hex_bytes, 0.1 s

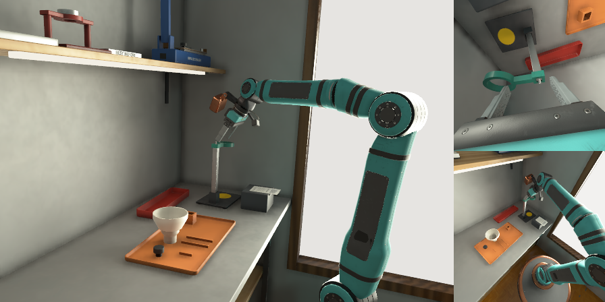R -4 216 1416, -49 85 21, -39 1 -92, 81. Camera 503, 1 19 98, 100 -4 0

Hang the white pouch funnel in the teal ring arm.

82B91B7D07CC7F97A2A04
